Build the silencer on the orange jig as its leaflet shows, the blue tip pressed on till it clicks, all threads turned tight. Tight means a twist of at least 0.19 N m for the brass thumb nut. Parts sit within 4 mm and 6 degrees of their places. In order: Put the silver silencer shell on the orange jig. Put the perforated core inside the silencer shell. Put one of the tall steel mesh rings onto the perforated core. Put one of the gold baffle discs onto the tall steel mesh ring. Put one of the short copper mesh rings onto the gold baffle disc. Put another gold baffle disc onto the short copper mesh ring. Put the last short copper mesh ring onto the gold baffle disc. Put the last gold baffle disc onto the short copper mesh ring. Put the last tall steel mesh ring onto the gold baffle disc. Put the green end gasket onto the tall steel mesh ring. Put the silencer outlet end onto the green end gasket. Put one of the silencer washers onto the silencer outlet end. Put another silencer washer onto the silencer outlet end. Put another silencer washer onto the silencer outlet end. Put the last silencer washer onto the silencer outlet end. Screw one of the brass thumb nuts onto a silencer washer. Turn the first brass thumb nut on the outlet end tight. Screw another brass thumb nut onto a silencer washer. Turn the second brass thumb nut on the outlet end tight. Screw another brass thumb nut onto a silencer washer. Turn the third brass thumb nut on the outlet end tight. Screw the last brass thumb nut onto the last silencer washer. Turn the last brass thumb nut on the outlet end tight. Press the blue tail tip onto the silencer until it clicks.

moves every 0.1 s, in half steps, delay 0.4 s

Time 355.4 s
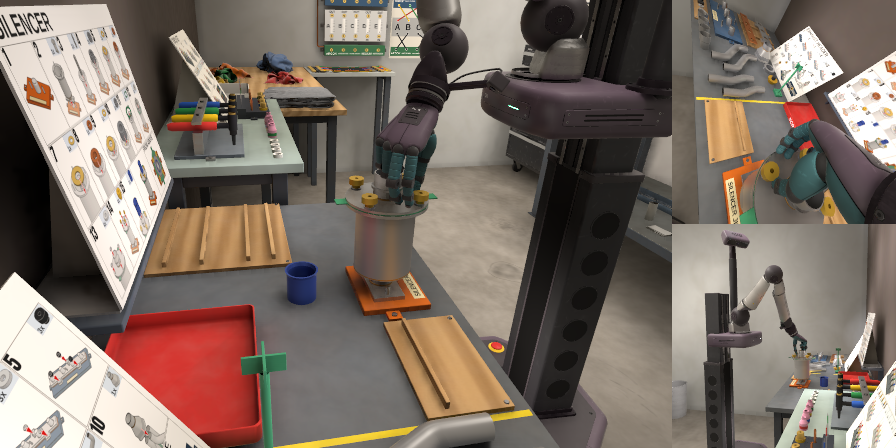C525 R530567421500600500444500417033t507520624i524568625m506568625r490540566l479539559e536448502

R428502481m499489498
R487500439t499499500i498492499m500496499
R550498427m500499500
R584498474i500499500m500501500e481514470
R581498527t509504500i500501500e497510520
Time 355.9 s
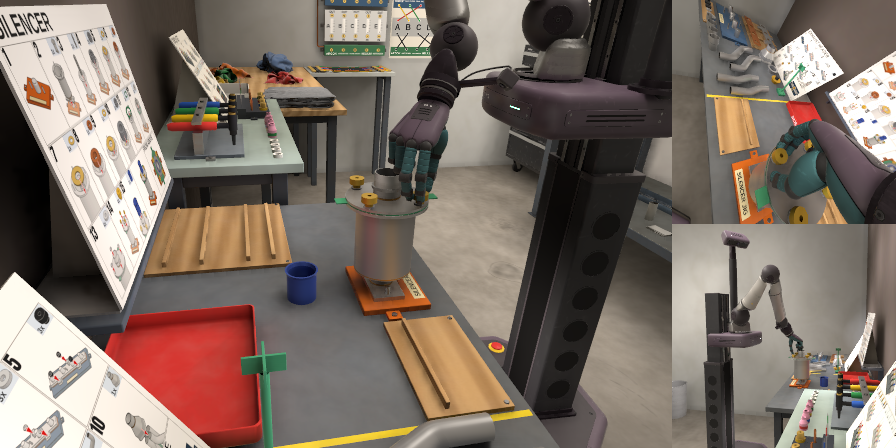C525 R532567428500600500445500417031t516527624i525575626m506571626r490540566l479539559e538449510

R521500565t512507500i500501500e520496561
R455500574t503502500e533486570
R420500532t499500500e522484525
R426502482m498489498e500488471
R483500442i498493499
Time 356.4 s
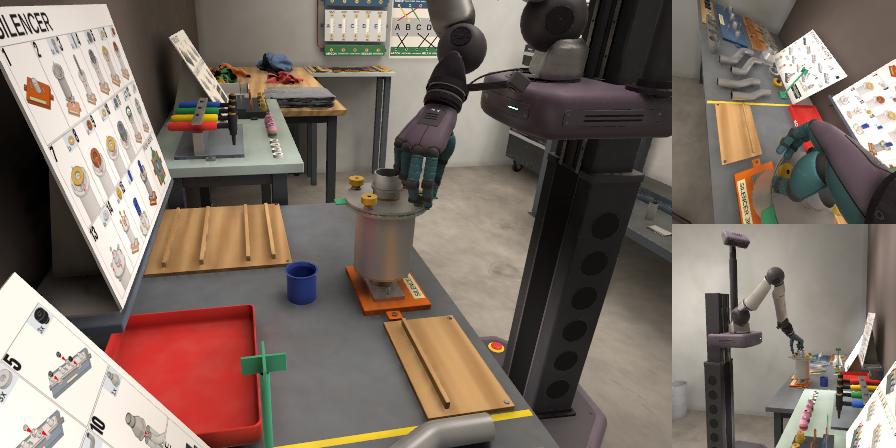C525 R538567421500600500445500417029t513524625i524568625m506568625r490540566l479539559e534451504

R548498430m500499500
R582498474m500501500
R581498527t509504500
R523498564t515507500e520496561
R457498573t505504500e534484567
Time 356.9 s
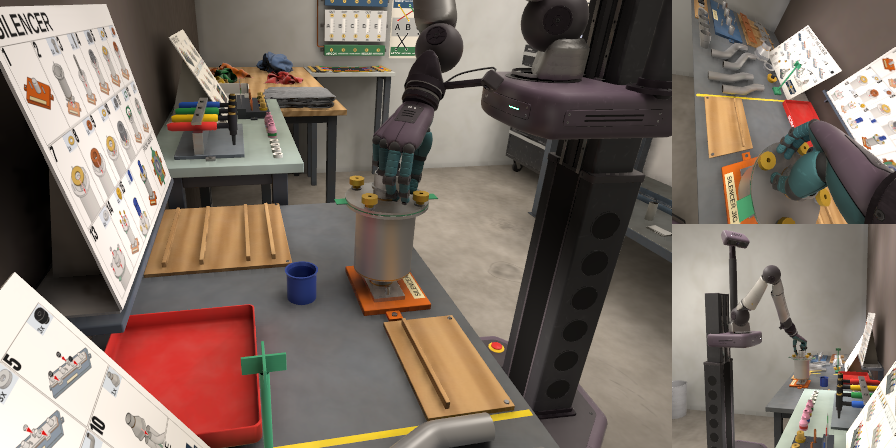C525 R528567424501600500444500417028t515525624i524569625m506567625r490540566l479539559e536449506

R420500532t500501500e521482523
R426502482m499489498e500488471
R483500440m500495499e481500435
R548498428m500499500e475508428
R582498474t500499500m500501500e483512470
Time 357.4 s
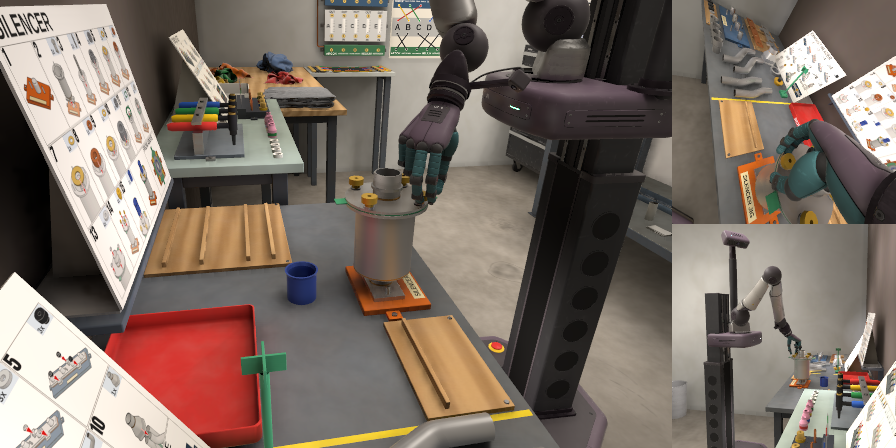C525 R537567426500600500445500416032t517526624i524569625m507577627r490540566l479539559e536450509

R581498527t509504500e498508521
R525498564t518507501e518498563
R457498573e531488570
R422500531t501501500e520486527
R426500482t498500500m498490498e500490473
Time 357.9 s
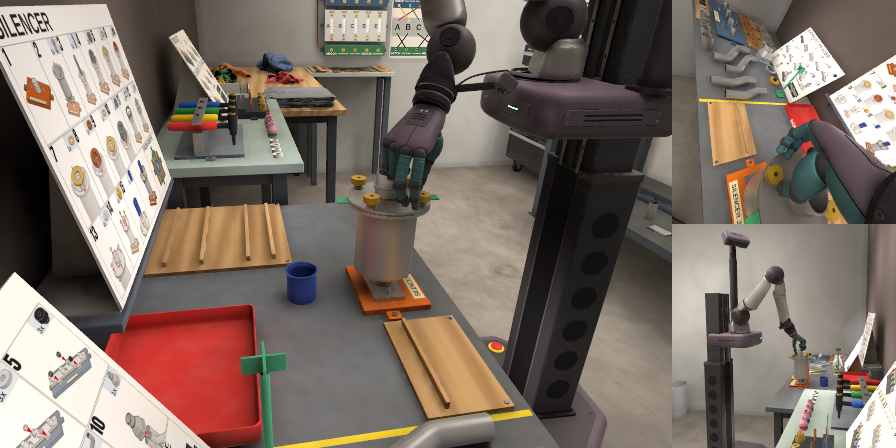C525 R533568420500600501444500417033t501520623i524568625m506567625r490540566l479539559e535449501

R483500442e484500436
R548500430m500499500e475508428
R582498474m500501500
R581498527
R527498563t517506501
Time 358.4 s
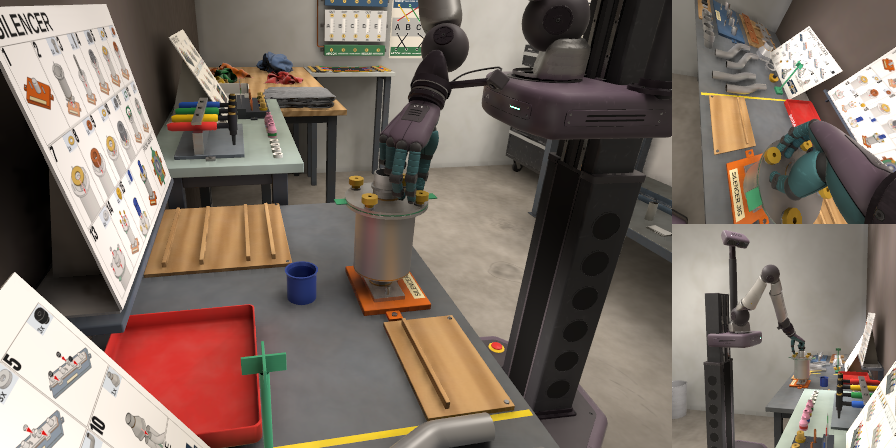C525 R529567427500600500445500417028t516526624i524569625m506569625r490540566l479539559e537448508

R462498571t511506500
R451502533t502501500m500495499e507506546
R474504489500498500500t498500500m499490498
R494504473500472500500t497499500m500493498
R506502477502440499500i498494499m500499500e502492487
